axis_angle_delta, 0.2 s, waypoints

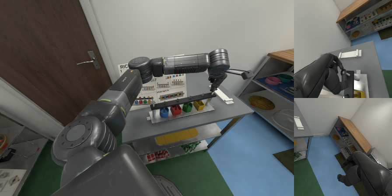R 474 -371 323, 0 0 -100, 100 0 0, 12, tips 14 28 125, 15 66 126, 6 43 74, -10 41 66, -22 39 60. L 637 164 141, 2 -1 -100, -100 -3 -2, 9, tips 18 -30 107, 18 -62 109, 6 -45 65, -10 -42 58, -22 -42 52. Base. Head 50 41. Camera 97 64 520, 42 58 -70, 76 -64 -8

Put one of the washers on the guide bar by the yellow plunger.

right position: 0.0 0.0 0.0; rotation: -0.91 -0.41 -0.01 0.1; gripper: 1.2; thumb: 0.0 0.0 0.0; index: 0.0 0.0 0.0; middle: 0.0 0.0 0.0; little: 0.1 0.0 -0.1
left position: -0.1 -0.1 -1.2; rotation: -1.00 -0.01 -0.02 1.0; gripper: 0.0; thumb: 0.0 -0.2 -0.2; index: 0.1 0.5 -0.4; middle: 0.0 0.0 0.0; ring: 0.0 0.0 0.0; little: 0.0 0.0 0.0
base: 0.0 0.0 0.0
head: -0.1 0.0
